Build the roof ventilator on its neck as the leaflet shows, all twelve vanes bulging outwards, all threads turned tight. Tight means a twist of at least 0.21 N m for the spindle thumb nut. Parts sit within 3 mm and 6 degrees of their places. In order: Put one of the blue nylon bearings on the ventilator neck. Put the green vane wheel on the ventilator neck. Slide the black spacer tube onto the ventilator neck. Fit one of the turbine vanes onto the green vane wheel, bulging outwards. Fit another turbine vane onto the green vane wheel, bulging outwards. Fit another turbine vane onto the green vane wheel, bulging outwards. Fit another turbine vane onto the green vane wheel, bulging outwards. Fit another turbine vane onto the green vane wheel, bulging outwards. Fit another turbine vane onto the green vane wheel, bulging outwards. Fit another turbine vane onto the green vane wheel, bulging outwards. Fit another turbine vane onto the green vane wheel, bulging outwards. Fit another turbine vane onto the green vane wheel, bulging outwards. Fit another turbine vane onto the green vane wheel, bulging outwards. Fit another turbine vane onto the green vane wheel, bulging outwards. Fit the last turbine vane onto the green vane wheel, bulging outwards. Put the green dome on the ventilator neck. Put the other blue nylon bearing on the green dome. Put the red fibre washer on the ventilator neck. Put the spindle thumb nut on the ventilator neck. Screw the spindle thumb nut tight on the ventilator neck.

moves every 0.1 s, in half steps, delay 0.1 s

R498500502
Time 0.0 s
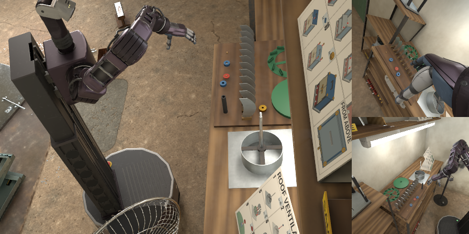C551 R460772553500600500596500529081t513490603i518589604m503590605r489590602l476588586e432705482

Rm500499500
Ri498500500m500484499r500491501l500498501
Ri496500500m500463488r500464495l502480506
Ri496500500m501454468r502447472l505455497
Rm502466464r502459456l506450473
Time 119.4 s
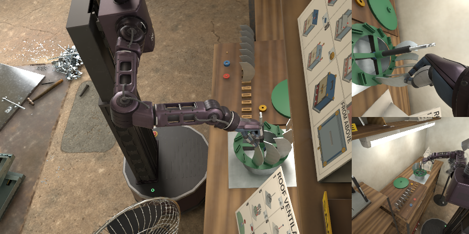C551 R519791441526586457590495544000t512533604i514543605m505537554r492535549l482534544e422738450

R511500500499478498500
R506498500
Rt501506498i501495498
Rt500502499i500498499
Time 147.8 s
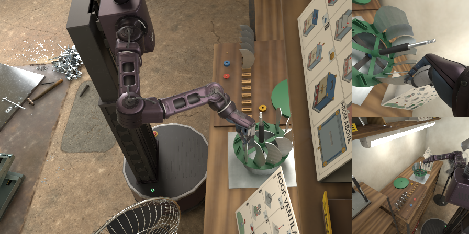C551 R511791445498586450599493484000t513533605i515542605m506538554r491535548l482535544e426740450

R514498492500476500500
R514500492500472500500
R515500490500466500500
R518500491500464500500
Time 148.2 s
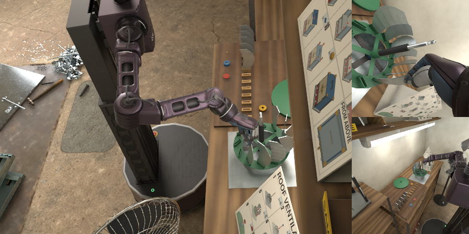C551 R514791443506586450600493501000t512533605i515542605m506538554r491535548l482535544e425740450

R521500492500464500500
R519500493500466500500
R519500495500468500500
R516500496500470500500
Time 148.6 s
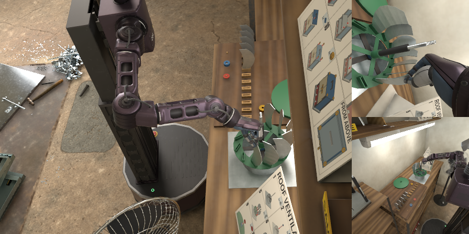C551 R518791441517586453597494524000t512533605i515542605m506538554r491535548l482535544e423740450

R515500499500476500500
R510500498500482500500
hold
Rt502508498i500496499
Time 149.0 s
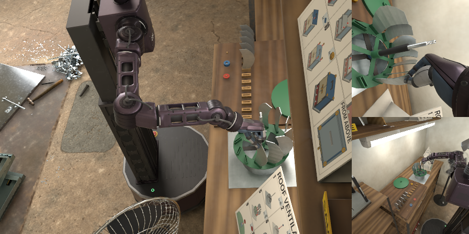C551 R521791441524587456592494538000t512533605i515542605m506538554r491535548l482535544e424740450

Rt501503499i500499499
R499498503t500499500i500501500
Rt500496500i500502501
Rt500495500i500504501
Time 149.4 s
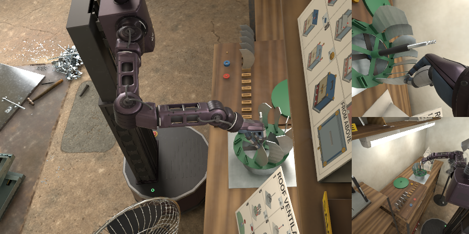C551 R521791441524587456592494538000t512531605i514544606m506538554r491535548l482535544e424740450

Rt501490500i499511500m500499504r500499502l500500502
Rt501494500i499509500m500500505r500498503l500500503
Rt501498499i499506499m500500505r500499505l500499502
Rt500501500m500501503l501498503
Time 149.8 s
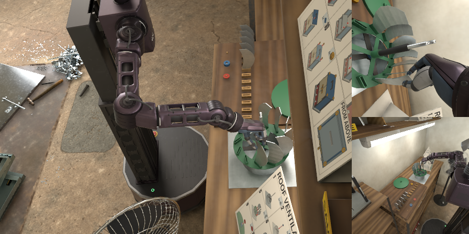C551 R521791440524587456592494538010t513523605i514553606m506537558r491534551l482535546e424740450

Ri499500500m500500502r500501503l501498503
Rr500500502
Rt500501500m500500501
Rm500500501l500500501
hold
hold
Rm500499501
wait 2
R499482503
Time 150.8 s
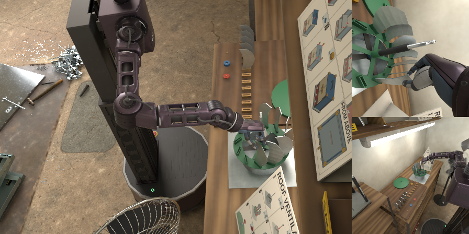C551 R521791440524587456592494538008t513525605i513554606m506537562r491534555l482532550e424740450

R498466505500498500500t500499500i500501500
R489458521499492498500
R477462541499486498500e470500499
R467468569499478498500e461500498
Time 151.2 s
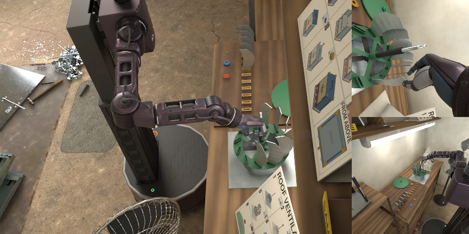C551 R520785443526586457591493541009t513524605i513555606m506537562r491534555l482532550e423739450

R465470593501472497500
R474478617501470497500
R487486632501470497500
R500494639502472499500
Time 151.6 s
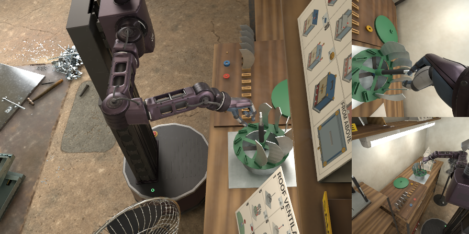C551 R514780461535586462582492556009t513524605i513555606m506537562r491534555l482532550e416739450

R508496636502474499500
R510500625503478501500
R508502610503482501500
R509502595503484501500
